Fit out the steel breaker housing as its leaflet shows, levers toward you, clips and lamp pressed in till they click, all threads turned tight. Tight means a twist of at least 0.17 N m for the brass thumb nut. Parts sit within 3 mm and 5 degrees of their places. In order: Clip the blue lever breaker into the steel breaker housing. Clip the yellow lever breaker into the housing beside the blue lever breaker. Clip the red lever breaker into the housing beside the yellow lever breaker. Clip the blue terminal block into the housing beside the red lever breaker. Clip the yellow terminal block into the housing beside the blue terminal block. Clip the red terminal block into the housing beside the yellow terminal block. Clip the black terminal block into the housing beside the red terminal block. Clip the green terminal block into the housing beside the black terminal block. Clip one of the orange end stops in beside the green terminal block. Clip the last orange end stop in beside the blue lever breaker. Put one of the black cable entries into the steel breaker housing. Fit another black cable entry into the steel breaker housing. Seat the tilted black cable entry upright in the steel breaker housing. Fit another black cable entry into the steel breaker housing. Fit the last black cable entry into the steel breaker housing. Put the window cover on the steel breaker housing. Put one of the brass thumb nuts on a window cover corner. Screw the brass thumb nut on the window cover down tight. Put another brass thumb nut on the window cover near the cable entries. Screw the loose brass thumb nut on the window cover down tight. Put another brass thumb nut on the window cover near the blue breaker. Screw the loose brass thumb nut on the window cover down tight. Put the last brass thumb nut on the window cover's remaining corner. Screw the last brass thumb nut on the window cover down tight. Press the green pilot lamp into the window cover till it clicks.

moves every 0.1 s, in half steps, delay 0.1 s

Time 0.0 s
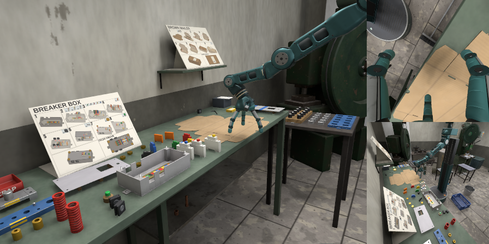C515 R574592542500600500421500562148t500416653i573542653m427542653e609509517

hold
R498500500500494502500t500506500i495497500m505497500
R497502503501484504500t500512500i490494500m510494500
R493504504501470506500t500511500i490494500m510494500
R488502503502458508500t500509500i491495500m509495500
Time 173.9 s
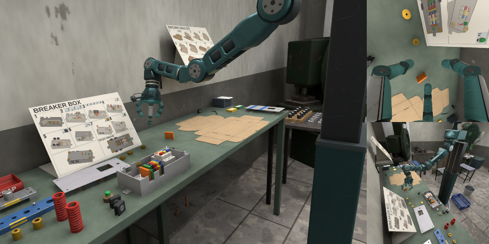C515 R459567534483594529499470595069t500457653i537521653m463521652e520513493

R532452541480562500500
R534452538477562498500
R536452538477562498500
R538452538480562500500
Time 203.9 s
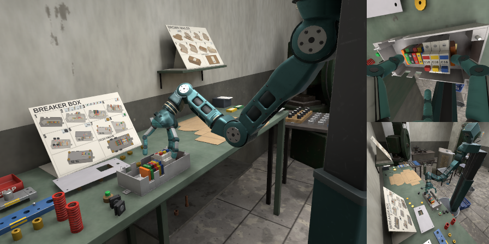C515 R479586459488593466597518516112t500436653i556532653m445532653e546562441

R502474501i501501500
R502460501i497498500
R501450511501498498500i496497500
R501450527506494499500t500503500i499499500m502499500
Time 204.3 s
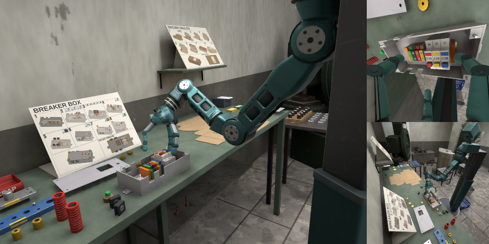C515 R479580460488593465597519517114t500436653i559534653m445532653e544560443

R504478555513488497500t500508500i496498500m507496500
R508512582521482494500t500510500i492495500m510494500
R510530601525478495500t500508500i490494500m510494500
R510530607527478496500t500506500i490494500m510494500
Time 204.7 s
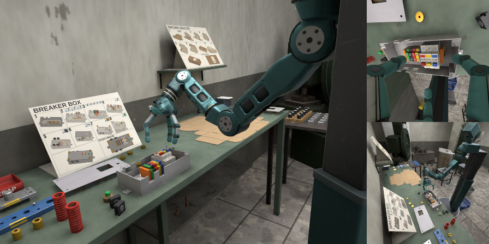C515 R480577473494597475595514528098t500444653i553530653m452528653e541552451

R508526600527480496500t500504500i490494500m510494500
R506524590524482496500t500504500i490494500m510494500
R504520573521484497500t500505500i490494500m511494500
R506518559518486497500t500510500i490494500m511494500
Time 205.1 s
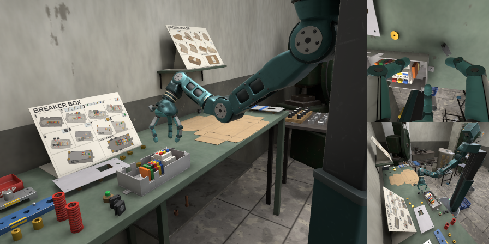C515 R482583494499600491590505543077t500450653i541524653m463521653e539543459

R506512544513490497500t500512500i489494500m511494500
R504508529508494499500t500512500i489494500m509495500
R500504516t500513500i489494500m505497500
Rt500513500i495497500m503498500
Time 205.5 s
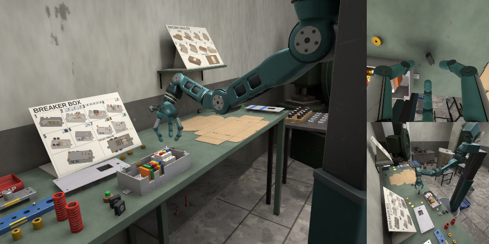C515 R483585502501600499587500549049t500463653i529517653m475514653e539540461

R500498500t500506500i495497500
Ri498499499m502499499
Rt500504499i493496498m506497498
Rt500502500i499499500m501500500
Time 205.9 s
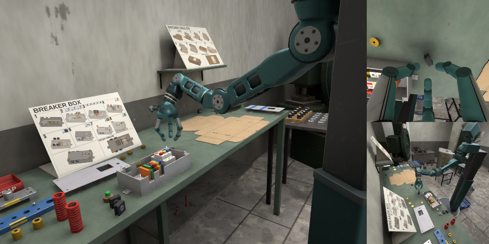C515 R483585503500600500587500549038t500471653i523513652m477513652e539540461

Rt500502500
hold
hold
R500524500500502500500
R498546499500504500500
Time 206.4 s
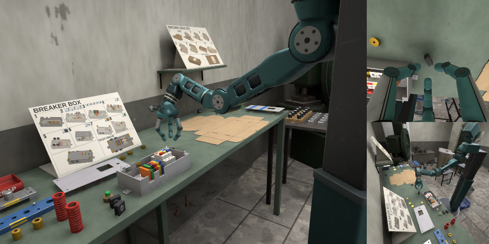C515 R483587503500600500588500548035t500474653i522513653m478513653e539540461

R498556499500504500500
R498550499502502501500
R500542500
R500530500
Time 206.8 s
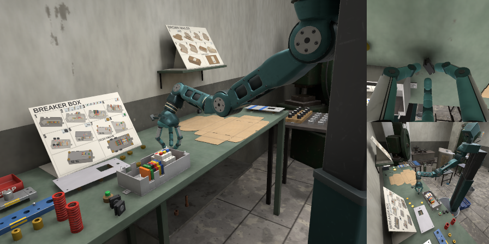C515 R482598502500600500588500547035t500474653i522513653m478513653e540542460

R500516500
hold
hold
Rt500503500i497498500m503498500
Rt500509500i492496500m508496500
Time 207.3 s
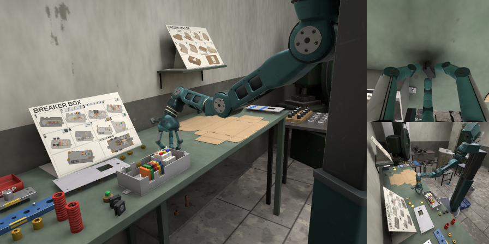C515 R482600502500600500588500547034t500474653i522513653m478513653e540542460

Rt500512500i489494500m511494500
Rt500503499i496498499m504498499
Rt500505497i492495496m507496496
Rt500508495i486492491m511494492
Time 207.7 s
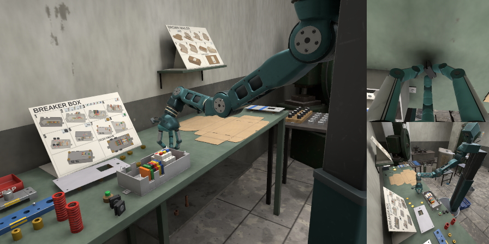C515 R482599502500600500588500547020t500482652i517510653m485509652e540542460

Rt500509496m512493493
Rt500508496
hold
hold
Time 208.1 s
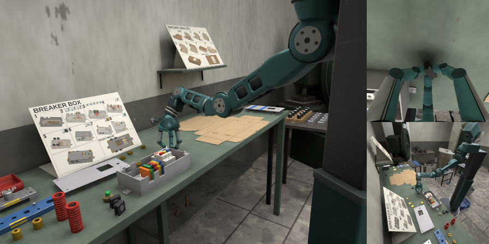C515 R482600502500600500588500547016t500485650i517510652m488507650e540542460

R500490500
R500480500
R500472500
R500468500
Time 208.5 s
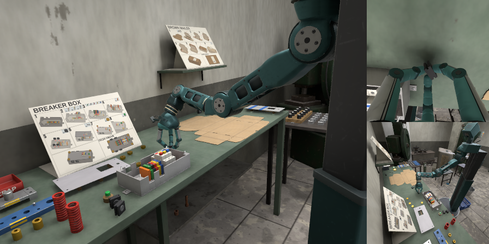C515 R482596502500600500588500547015t500485650i517510652m488507650e540542460

R500472500
R500478500
R500488500
hold
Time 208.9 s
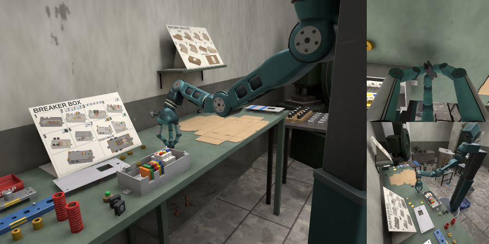C515 R482592502500600500588500547015t500485650i517510652m488507650e539542460

hold
R496482499503496500500
R491466498506488499500
R484464494510474498500
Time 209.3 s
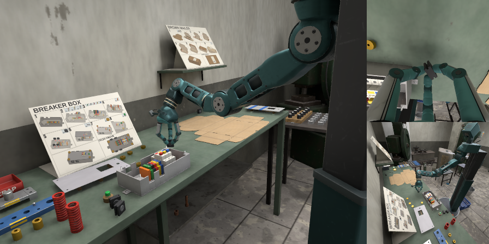C515 R482588502500600502587499550015t500485650i517510652m488507650e538541460

R476474491514462496500
R469486487518452497500
R463494485520444498500
R463502482518440497500
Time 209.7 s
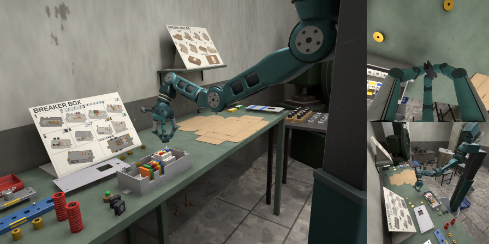C515 R476585500499599514566490575015t500485650i517510652m488507650e533536458

R461504481518438497500
R462506477517438498500
R462506477516438500500
R464506475513438500500
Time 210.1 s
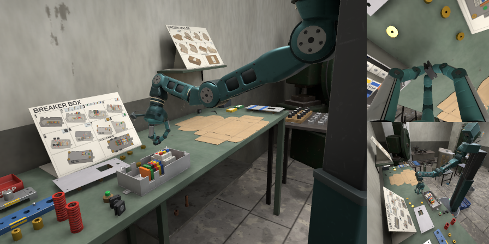C515 R467586496492596525526478594015t500485650i517510652m488507650e526531455

R465504476513438500500
R469504475513438500500
R471502476511438499500
R474500476511438499500
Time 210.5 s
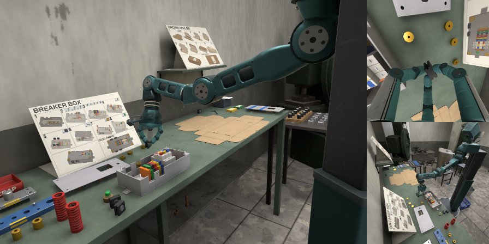C515 R460587491480594527483469594015t500485650i517510652m488507650e521527452

R474498476511436499500
R479498475511436496500
R481494476511438496500
R481494476511438496500
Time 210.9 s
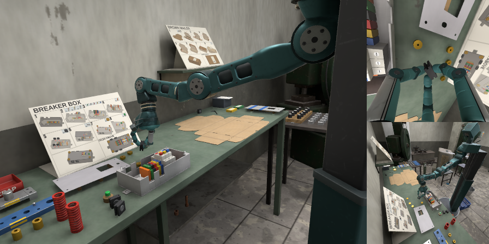C515 R455586486470592523443463573015t500485650i517510652m488507650e517523449

R483494473509438495500
R485492474509436495500
R486492473509436492500
R486492470509438492500
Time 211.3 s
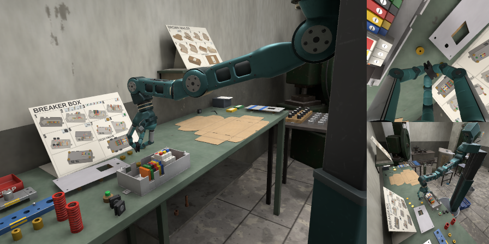C515 R451585480465592515415462537015t500485650i517510652m488507650e514520445

R486490467508438491500
R490492465509438489500
R490490465509438489500
R492492465509438486500
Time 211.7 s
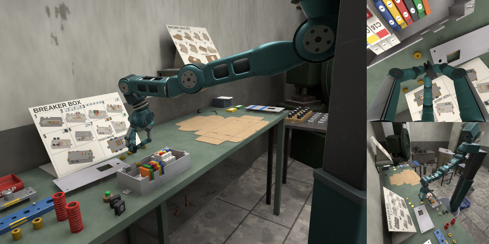C515 R449583473467594505406468494015t500485650i517510652m488507650e511518440

R492490465509438486500
R495490462507438485500
R495494462507440485500
R494492464508440484500
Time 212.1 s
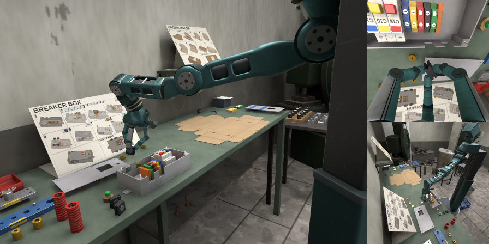C515 R448581465477597497415479451015t500485650i517510652m488507650e508517434

R495496462508438484500
R495498462506438484500
R495502462506440484500
R495502465507444485500
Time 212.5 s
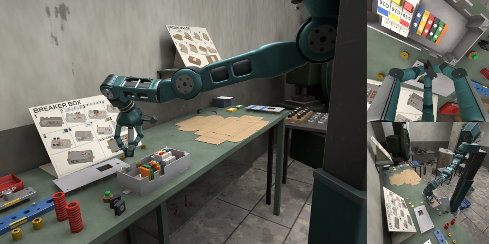C515 R447581457491599495443491418015t500485650i517510652m488507650e506519427

R495504468506448487500
R496506473503456490500
R497506479504466493500
R497506485502476494500
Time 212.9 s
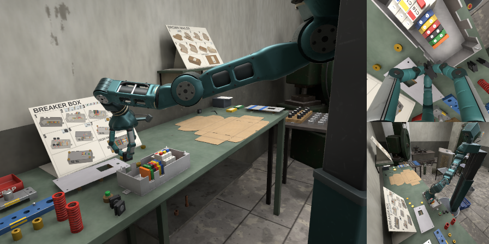C515 R447582452500600497472497404015t500485650i517510652m488507650e506524422

R496504489503482497500
hold
hold
R500500500
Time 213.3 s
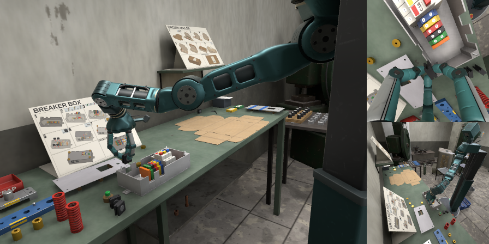C515 R446582450502600499480499402015t500485650i517510652m488507650e506525420

hold
R500500500498500499500
hold
hold
hold
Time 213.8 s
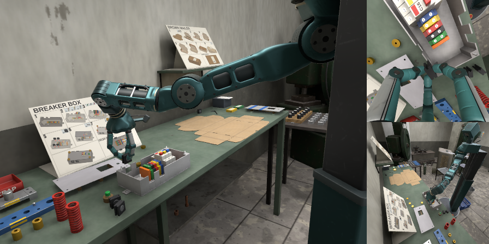C515 R446582450502600498480498402015t500485650i517510652m488507650e506524421

R503500503 B500500501
R505500504 B500500503
R503500505 B501500507
R503500505500502500500 B502500511
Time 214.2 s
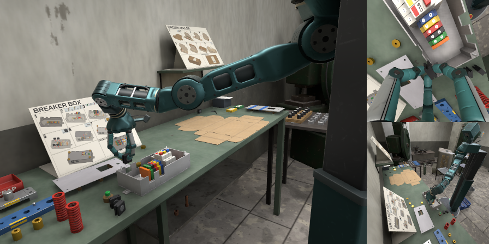C515 R446583450502600498481498402015t500485650i517510652m488507650e506525420

R506500508 B503500514
R511500512500504500500 B503500516
R514500517500504500500 B503500519
R515500522500506500500 B503500521
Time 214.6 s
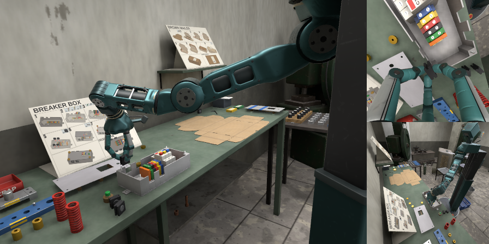C515 R445583447503600498483498401015t500485650i517510652m488507650e505528419

R517500526500508500500 B504500522
R519500529500508500500 B504500522
R520500534500508500500 B504500523
R520500534500508500500 B503500523
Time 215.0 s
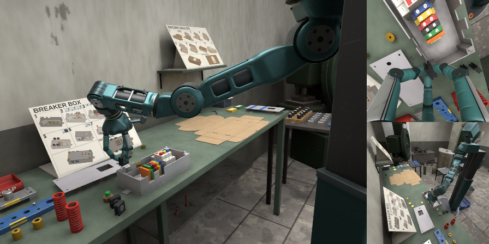C515 R444582445502600498484498401015t500486650i517510652m488507650e505531419

R519500532500508500500 B503500522
R520502531500508500500 B503500520
R520502531500508500500 B503500519
R516500531500508500500 B503500516
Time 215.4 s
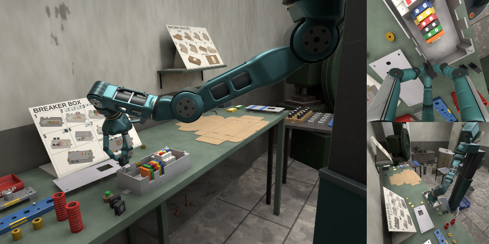C515 R444583445502600498484499401015t500486650i517510653m489506650e505534419

R515500530500506500500 B503500513
R513500528500506500500 B502500509
R513500526500506500500 B501500506
R510500522
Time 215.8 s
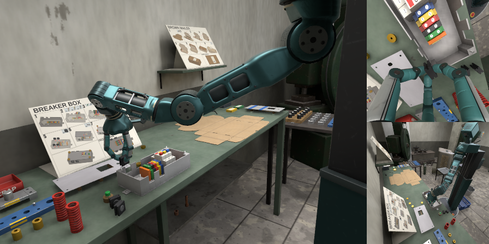C515 R445583447502600498482499402015t500486650i517510653m489506650e505536420

R508500517500502500500
R504500512500502500500
R503500508500502500500
hold
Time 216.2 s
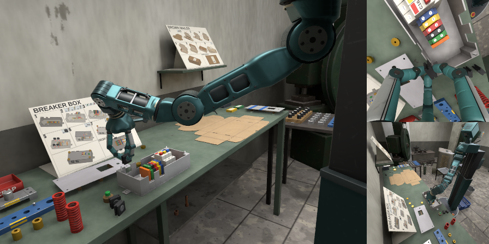C515 R446583450502600498481499402015t500486650i517510653m489506650e505536422

hold
hold
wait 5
R501504502498498497500
R502508503492498493500
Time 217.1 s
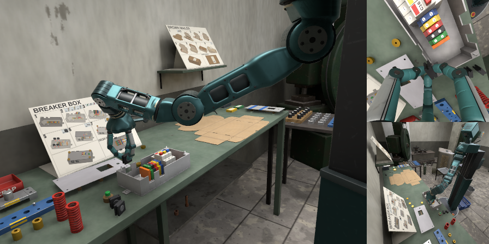C515 R446583450503600498481498402015t500486650i517510653m489506650e505536422

R501512504492498493500
R500514503
R500516500499500498500
R502516499
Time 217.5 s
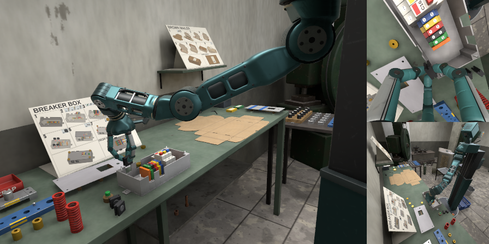C515 R446586450506600494482495402015t500486650i517510653m489506650e504533423

hold
R501504502
hold
hold
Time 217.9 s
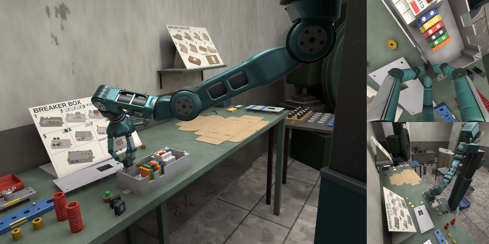C515 R446587450506600494482495402014t500486649i517510652m489506650e504533423

R502514499
R502526499
R503534500
R503532500
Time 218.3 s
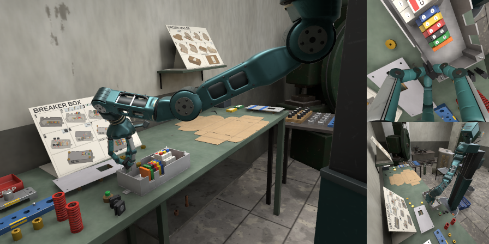C515 R446590450506600494482495402012t500489648i518510652m490506649e504533423

R504526502
R506526501
hold
hold
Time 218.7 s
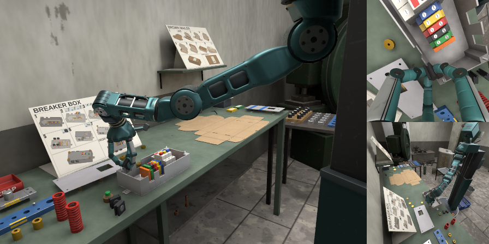C515 R446591450505600494482495402011t500490647i518511652m491505648e504533423

hold
hold
hold
R506522501
R506524501
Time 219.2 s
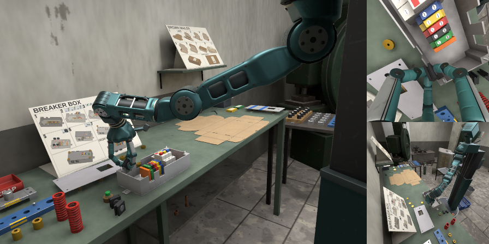C515 R446592450505600494482495402011t500490647i518511652m491505648e504533423

R504526499
R504526499
R504524499
R504522499
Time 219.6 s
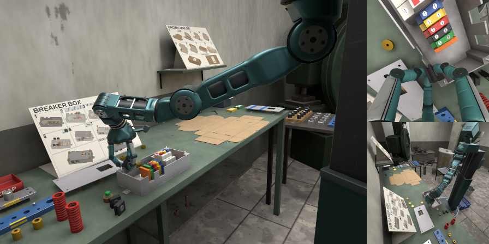C515 R446593451505600494482495402011t500490647i519511652m492505648e504533423

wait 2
R504514499
R504508499
R504502499
R504500499t500500501m504497498
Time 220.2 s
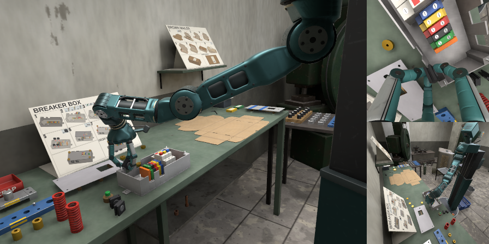C515 R446593451506600494482495402011t500490647i519511652m492505648e504533423

R504500499t500497502i488493495m501500500
R504500499t500491503i496497498m494503502
Rt500488504i501500500m489506504
Rt500488504i501501500m489507504
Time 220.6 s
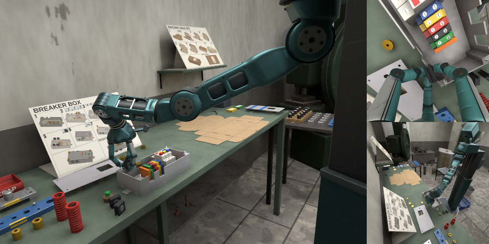C515 R446593451506600494482495402016t500485650i519511652m489506649e504534423

Rt500492502i502501500m490506503
R500496500t500497501m496502501
R500480500t500501500
R499462498500498500500t500498500i503502500m498501500
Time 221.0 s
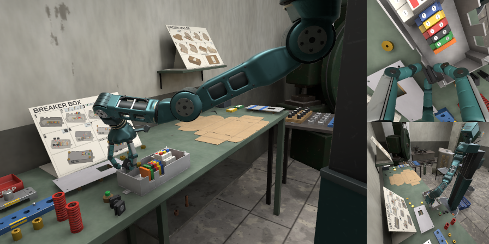C515 R447592450506600494482495402031t500476653i520512652m479512653e504534423

R496442485501492502500t500498500
R492434468501484502500i502501500
R493452437501468502500
R492474409502454503500
